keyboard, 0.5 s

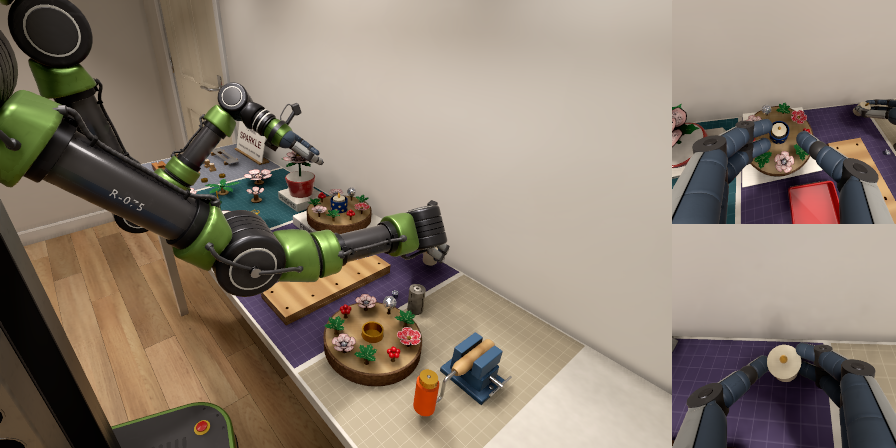R 227 539 799, 50 71 50, 70 0 -71, 27, tips 0 -23 145, 12 21 147, -12 22 147. L -59 365 976, 71 64 30, 39 -1 -92, 26, tips 0 22 146, 12 -21 147, -12 -21 146. Base. Camera 597, 0 50 86, 100 1 0

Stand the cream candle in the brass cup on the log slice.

R> a30 r52 s44 x15
